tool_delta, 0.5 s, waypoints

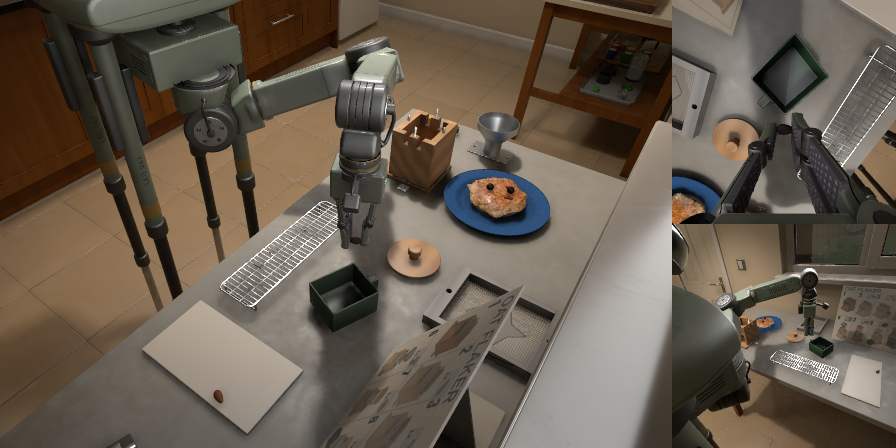R 40 591 625, 0 100 -1, -98 0 19, 18. Base. Camera 711, 1 67 74, 100 -1 0

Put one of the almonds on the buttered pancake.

R345374499500499508498 B500500500
